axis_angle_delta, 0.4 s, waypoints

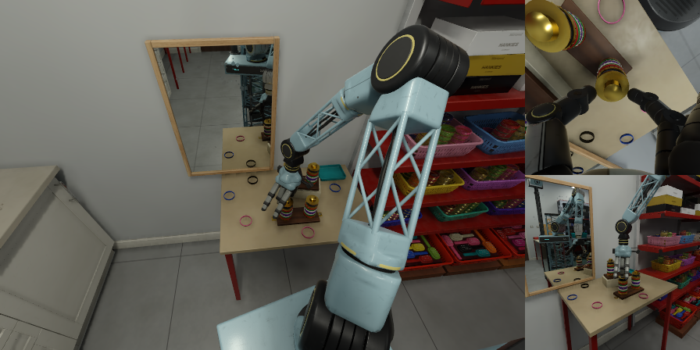R 595 -152 154, -3 5 -100, -49 87 6, 47, tips 0 -37 176, 30 125 157, 0 34 177, -30 125 157. Base. Camera 17 175 956, 66 -24 -71, -34 -94 0

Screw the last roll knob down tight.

position: 0.0 0.1 -0.1; rotation: 0.01 0.00 1.00 48.4; gripper: 3.7; thumb: 0.0 0.7 0.0; index: 0.0 0.1 0.0; middle: 0.0 -0.7 0.0; ring: 0.0 0.1 0.0
